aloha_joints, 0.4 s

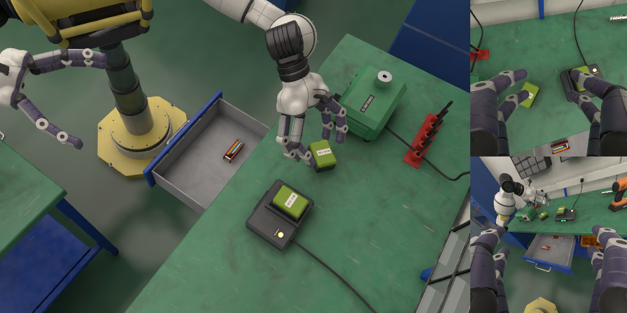R joints 76 52 -42 127 -89 58 -55, 623 -99 524, 43 82 -37, 76 -55 -34, 202, tips 29 -117 235, 29 116 235, -29 116 235, -29 -116 235. L joints 72 39 -37 95 -139 105 -46, 910 489 366, 60 17 -78, 29 -96 2, 102, tips 29 64 234, 29 -64 234, -29 -64 234, -29 63 234. Torso joints 511. Camera 1310 22 1327, -42 20 -88, 38 92 3
[1.249, 0.677, -0.650, 1.657, -2.421, 1.839, -0.798, 0.50, 0.029, 0.064, 0.234, 0.029, -0.064, 0.234, -0.029, -0.064, 0.234, -0.029, 0.063, 0.234, 1.327, 0.901, -0.738, 2.212, -1.557, 1.008, -0.961, 1.00, 0.029, -0.117, 0.235, 0.029, 0.116, 0.235, -0.029, 0.116, 0.235, -0.029, -0.116, 0.235, 0.511]

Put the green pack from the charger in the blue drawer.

[1.496, 0.497, -0.954, 1.266, -2.293, 1.830, -0.603, 0.50, 0.029, 0.064, 0.234, 0.029, -0.063, 0.234, -0.029, -0.063, 0.234, -0.029, 0.064, 0.234, 1.318, 0.906, -0.737, 2.217, -1.561, 0.999, -0.963, 1.00, 0.029, -0.117, 0.235, 0.029, 0.116, 0.235, -0.029, 0.116, 0.235, -0.029, -0.116, 0.235, 0.515]
